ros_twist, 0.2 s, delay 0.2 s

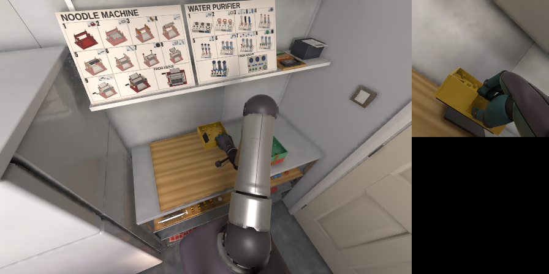R 580 -157 964, 67 2 -74, 74 2 67, 8, tips 16 35 124, 22 58 123, 4 57 123, -12 58 121, -28 93 108. Base. Camera 18 125 1697, 63 -23 -74, -34 -94 0

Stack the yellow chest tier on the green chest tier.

twist: {linear: {x: -0.096, y: -0.162, z: 0.021}, angular: {x: -0.01, y: -0.01, z: 0.02}}
gripper: {position: 0.000}
thumb: {thumb_x: 0.000, thumb_y: 0.000, thumb_z: 0.000}
index: {index_x: 0.000, index_y: 0.000, index_z: 0.000}
middle: {middle_x: 0.000, middle_y: 0.000, middle_z: 0.000}
ring: {ring_x: 0.000, ring_y: 0.000, ring_z: 0.000}
little: {little_x: 0.000, little_y: 0.000, little_z: 0.000}
cmd_vel: {linear: {x: 0.000, y: 0.000}, angular: {z: 0.00}}
